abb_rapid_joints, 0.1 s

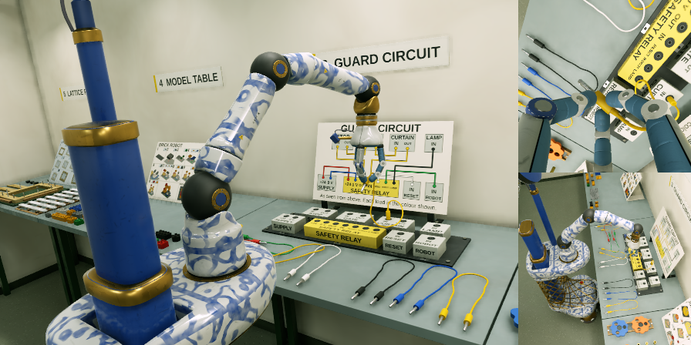R joints 8 37 -12 75 4 77 -22, 547 -145 981, -15 -1 -99, 99 5 -15, 14, tips 0 -19 146, 12 3 147, -13 4 146. Torso joints 500. Base. Camera -553 -697 1322, 73 64 -24, 63 -77 -12
MoveAbsJ [8.0,36.5,-11.6,74.7,3.7,77.2,-21.6], vmax, fine, tool0;
g_MoveTo 13.7;
Set_thumb [0.0,-18.7,146.0];
Set_index [11.9,3.4,146.5];
Set_middle [-12.9,4.2,146.4];
Set_torso [499.5];
Set_base [0.0,0.0,0.0];

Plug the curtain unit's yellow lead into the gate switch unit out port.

MoveAbsJ [6.8,35.2,-10.7,70.6,5.6,76.7,-18.9], vmax, fine, tool0;
g_MoveTo 0.0;
Set_thumb [0.0,-19.0,146.1];
Set_index [3.8,2.8,143.4];
Set_middle [-5.7,3.1,143.4];
